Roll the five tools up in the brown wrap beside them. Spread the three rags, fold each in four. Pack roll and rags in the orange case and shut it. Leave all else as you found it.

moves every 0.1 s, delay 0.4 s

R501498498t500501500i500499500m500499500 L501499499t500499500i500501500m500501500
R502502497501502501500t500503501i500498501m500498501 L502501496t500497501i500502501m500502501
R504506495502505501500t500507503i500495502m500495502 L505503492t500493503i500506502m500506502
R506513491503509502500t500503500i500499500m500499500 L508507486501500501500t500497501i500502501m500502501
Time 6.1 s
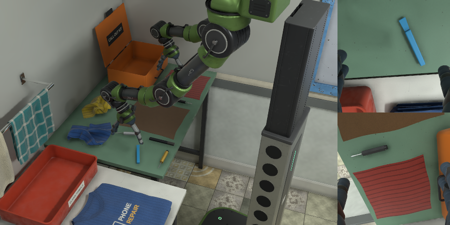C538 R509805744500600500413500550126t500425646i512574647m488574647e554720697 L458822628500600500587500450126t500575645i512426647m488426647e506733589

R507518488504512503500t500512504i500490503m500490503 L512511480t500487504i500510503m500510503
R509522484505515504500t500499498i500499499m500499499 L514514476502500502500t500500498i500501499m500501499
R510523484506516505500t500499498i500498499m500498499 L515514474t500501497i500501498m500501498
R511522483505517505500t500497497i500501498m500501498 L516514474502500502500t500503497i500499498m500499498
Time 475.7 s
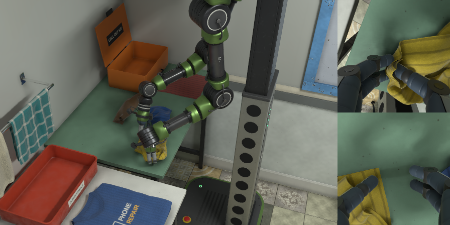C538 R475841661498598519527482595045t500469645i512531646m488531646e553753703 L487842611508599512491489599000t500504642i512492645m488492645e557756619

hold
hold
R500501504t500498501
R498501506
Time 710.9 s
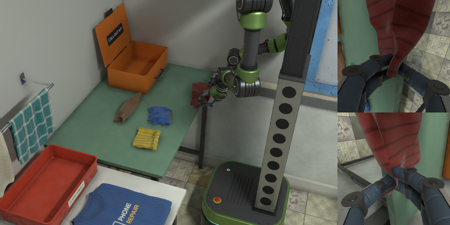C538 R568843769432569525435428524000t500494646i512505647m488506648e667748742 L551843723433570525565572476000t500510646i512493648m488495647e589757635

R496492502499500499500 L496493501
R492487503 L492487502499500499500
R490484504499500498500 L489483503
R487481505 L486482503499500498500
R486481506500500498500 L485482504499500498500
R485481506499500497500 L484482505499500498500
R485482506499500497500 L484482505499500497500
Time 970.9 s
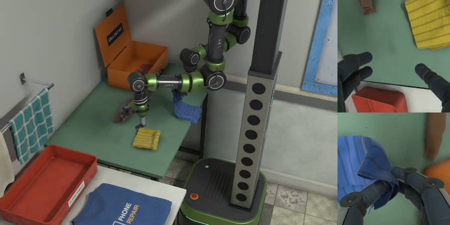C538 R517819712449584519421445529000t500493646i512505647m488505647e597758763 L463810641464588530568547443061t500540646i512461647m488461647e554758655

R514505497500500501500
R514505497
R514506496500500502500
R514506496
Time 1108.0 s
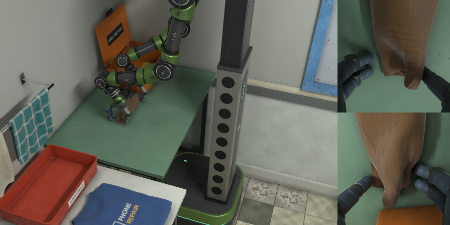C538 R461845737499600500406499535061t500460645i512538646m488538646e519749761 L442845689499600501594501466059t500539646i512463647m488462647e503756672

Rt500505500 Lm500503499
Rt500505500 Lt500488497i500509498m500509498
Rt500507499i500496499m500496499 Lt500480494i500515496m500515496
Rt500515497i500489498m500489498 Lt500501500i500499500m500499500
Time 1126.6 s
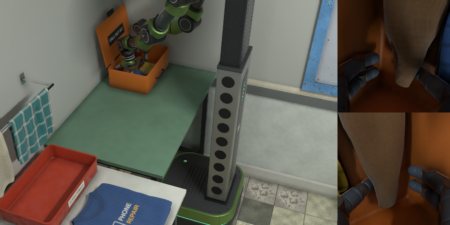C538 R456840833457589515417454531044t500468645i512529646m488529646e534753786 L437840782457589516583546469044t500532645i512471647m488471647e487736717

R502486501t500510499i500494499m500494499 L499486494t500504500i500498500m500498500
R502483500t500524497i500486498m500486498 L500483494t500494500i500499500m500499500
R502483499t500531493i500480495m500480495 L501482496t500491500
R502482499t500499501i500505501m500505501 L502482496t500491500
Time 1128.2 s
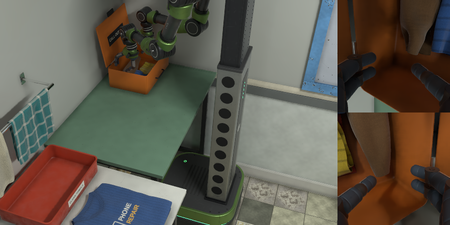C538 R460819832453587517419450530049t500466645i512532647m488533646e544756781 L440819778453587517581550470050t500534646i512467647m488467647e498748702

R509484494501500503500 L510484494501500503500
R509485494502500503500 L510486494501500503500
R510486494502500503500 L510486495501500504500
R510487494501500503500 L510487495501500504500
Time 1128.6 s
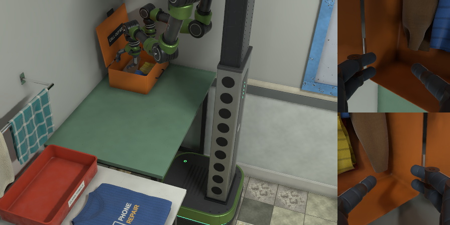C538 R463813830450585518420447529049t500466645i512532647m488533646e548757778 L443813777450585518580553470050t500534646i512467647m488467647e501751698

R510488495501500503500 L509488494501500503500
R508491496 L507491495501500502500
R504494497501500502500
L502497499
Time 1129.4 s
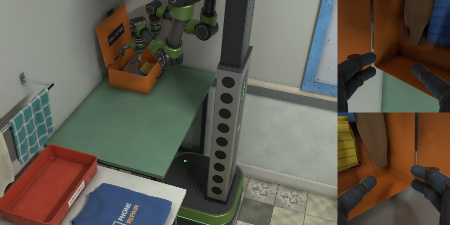C538 R468805827445581520424441528049t500466645i512532647m488533646e556758773 L448805774445581520576559472050t500534646i512467647m488467647e507754692

hold
L501500499
hold
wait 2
R499494497501500502500 L504496493t500504500i500496500m500496500
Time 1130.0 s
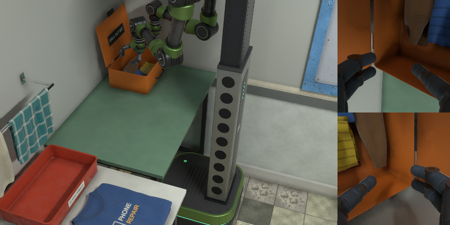C538 R468805827445581520424441528049t500466645i512532647m488533646e556758772 L448805774445581520576559472050t500534646i512467647m488467647e507754692

R498488495501500503500 L507493487501500501500t500510500i500490500m500490500
R496483493502500504500 L510490481
R496481492502500505500 L510489479
R494479491502500506500 L511489477500500501500
R493479491502500506500 L510489476
R492478491502500506500 L510491474
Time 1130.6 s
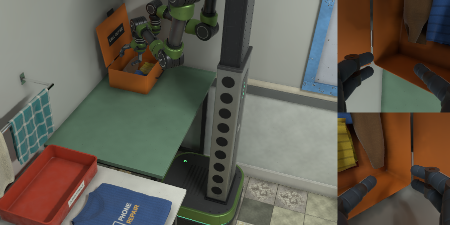C538 R467803827443579521425439528049t500466645i512532647m488533646e557758772 L449803771445581521576559472062t500540646i512461647m488461647e508754690

R492478491502500506500 L510494473
R492477490502500506500 L510496472
R491477490502500505500 L509497471
R490476489502500505500 L508497469
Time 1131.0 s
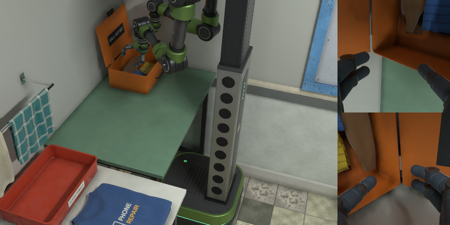C538 R465795824438575523430434526049t500466645i512532647m488533646e559758771 L453800764444580521575560472070t500544646i512457647m488457647e512756683

R488475489502500505500 L508498467
R487475489502500506500 L508498466
R487475489502500506500 L507498466
R486476489501500505500 L507498465
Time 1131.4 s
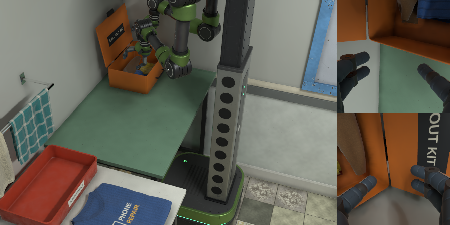C538 R461787821433570525434429524049t500466645i512532647m488533646e560758770 L456798754444580521575560472070t500544646i512457647m488457647e516757675

R486476489501500505500 L506499464
R485476490501500505500 L506499464500499499500
R485476490502500505500 L506499464
R485477491502499504500 L506499464
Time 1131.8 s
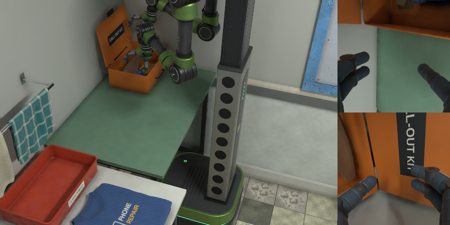C538 R456779817429565527439424523049t500466645i512532647m488533646e559758771 L458797742444580521575560472070t500544646i512457647m488457647e522758665

R485478493502499504500 L506499464499500500500
R484479494501500504500 L505500465
R484479495501500504500 L505500466
R484480496501500504500 L505501466500500499500
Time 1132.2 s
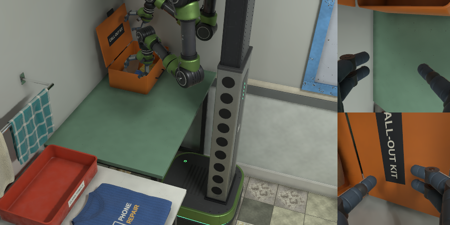C538 R451770814425560528444420521049t500466645i512532647m488533646e556758772 L460797729445581521576559473070t500544646i512457647m488457647e529757656

R483481497501500504500 L505501467
R483482498501500503500 L504502467
R483483498501500503500 L504502468499500500500
R484484499501500503500 L504502469
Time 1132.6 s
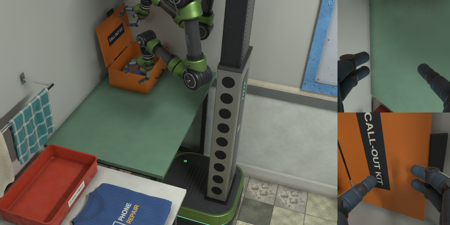C538 R444762812422556529448417519049t500466645i512532647m488533646e550757774 L462797715445581520576559472070t500544646i512457647m488457647e539754649

R484485500501500503500 L504503470499499499500
R485487500501500502500 L504504471
R487488500501500502500 L503503472
R492492500 L503503473499500500500
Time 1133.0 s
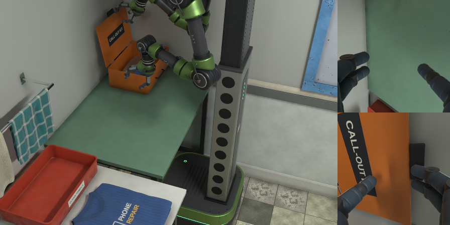C538 R437756812420553529451415518049t500466645i512532647m488533646e543756776 L463798704446582520576558472070t500544646i512457647m488457647e548751647

L503503474
R500498500 L503504476499500499500
L502503479
L502502486
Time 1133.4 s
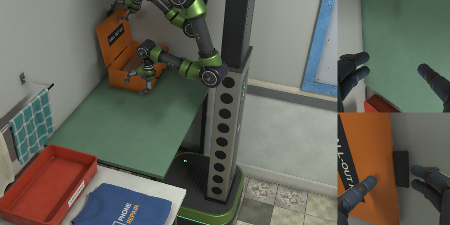C538 R432752812419551530453414518049t500466645i512532647m488533646e539756777 L463799695447582520577557472070t500544646i512457647m488457647e555749648

L501501493
hold
hold
hold
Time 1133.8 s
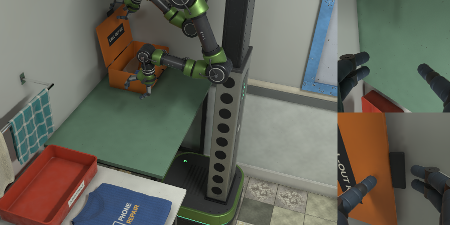C538 R432752812419550530453414518049t500466645i512532647m488533646e538755777 L464801687448583519578556471070t500544646i512457647m488457647e561747654

R500500500t500499500i500501500
R498500501t500498500i500502500m500501500
R496500502
R494501502i500502500m500502500
R493502502
R493502502
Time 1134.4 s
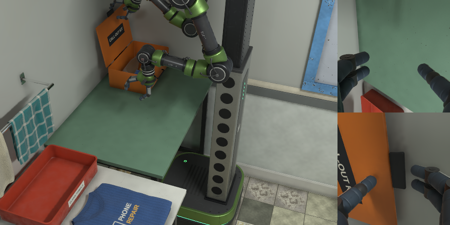C538 R432752812419550530453414518050t500466645i512533647m488533646e538755777 L464801686448583519578556471070t500544646i512457647m488457647e562747654

R494503502
R495504502
R496504502
R497505501
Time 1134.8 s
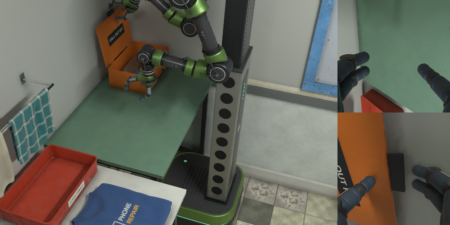C538 R429752813419550530453414518053t500465645i512535646m488534646e536755778 L464801686447583519578556471070t500544646i512457647m488457647e562747654

R498506501
R499506500
R500506500
R501506500
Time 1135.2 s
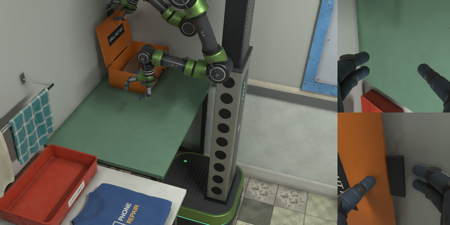C538 R427754814419550530453414518053t500464645i512535646m488535646e535755778 L464801686447583519578556471070t500544646i512457647m488457647e562747654

R501507500
R501507500
R501505500
R502504499t500499500
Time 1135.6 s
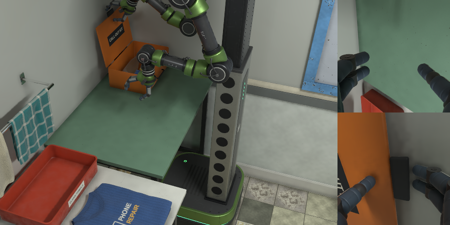C538 R426756814419550530453414518053t500464645i512535646m488535646e535755778 L464801686447583519578556471070t500544646i512457647m488457647e562747654

R503504499
R505505498t500501500
R507502498t500504500i500497500m500497500
R509498497t500508499i500493499m500493499
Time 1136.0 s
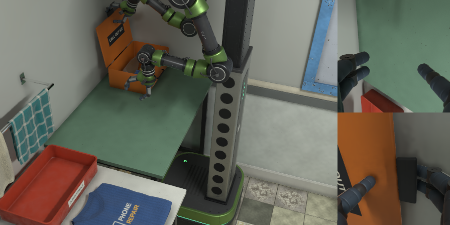C538 R426759814419550530453414518054t500464645i512535647m488535646e536755778 L464801686447583519578556471070t500544646i512457647m488457647e562747654

R510496496t500509499i500492499m500492499
R511495496
R512495496t500507499i500492499m500492499
R513495496t500507499i500492499m500492499
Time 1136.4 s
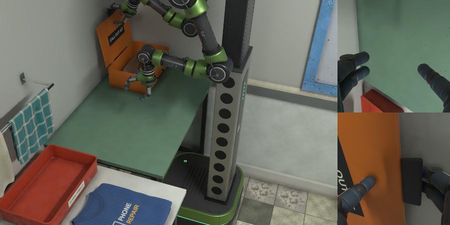C538 R427760814419550530453414518055t500465645i512537647m488537647e538755777 L464801686447583519578556471070t500544646i512457647m488457647e562747654

R514495495t500506499i500492499m500492499
R515496495t500506499i500493499
R515496495t500506499i500494499m500494499
R516496495t500505499i500494499m500494499
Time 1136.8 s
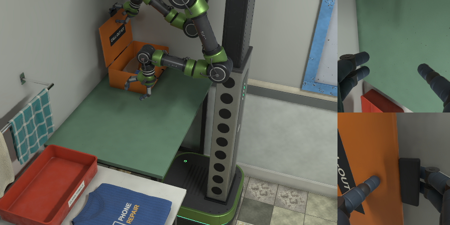C538 R431758812419551530453414518041t500473644i512530646m488530646e541756776 L464801686447583519578556471070t500544646i512457647m488457647e561747654

R516497494t500505500m500495500
R517498494t500505499i500495500m500495500
R517498494
R518499494t500505499i500495500m500496500
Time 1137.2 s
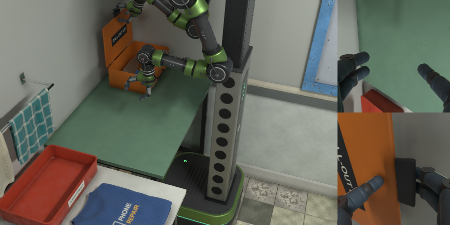C538 R435757811419551530453414518031t500477644i512525645m488525645e544757776 L464801686447583519578556471070t500544646i512457647m488457647e561747654

R518500494m500496500
R518500494i500496500m500496500
R517500494t500503500i500496499m500496499
R515501494t500504500i500496499m500496499
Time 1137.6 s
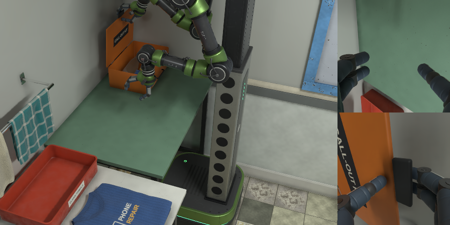C538 R441757809419550530453414518022t500482643i512521645m488521645e549757774 L464801686447583519578556471070t500544646i512457647m488457647e561747654

R510501496
Rt500504499i500497499m500497499
R502499499i500497500
Rm500498500
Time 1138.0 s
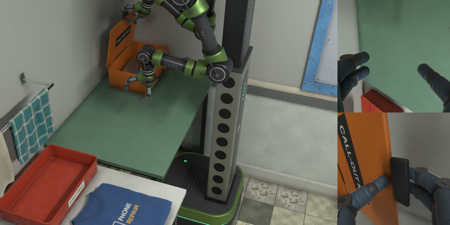C538 R447757807419550530453414518015t500484643i512517645m488517645e555758772 L464801686447583519578556471070t500544646i512457647m488457647e561747654

Rt500502500i500498500
Rt500501500i500499500m500499500
R502501499
R504503499t500500499i500500499m500500499
R507504497t500498500i500502500m500502500
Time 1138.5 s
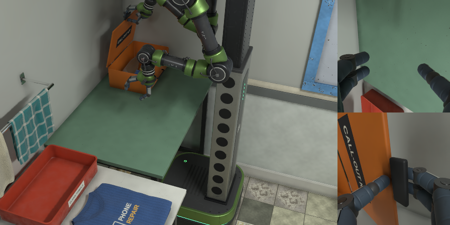C538 R449757806419550530453414518013t500486643i512515646m488516645e557758771 L464801686447583519578556471070t500544646i512457647m488457647e561747654

R510503496t500499500i500500499m500500499
R513503495t500499500i500501500m500501500
R516502495i500499500m500500499
R518503494i500500501m500499500
R518504494t500496502i500502501m500503501
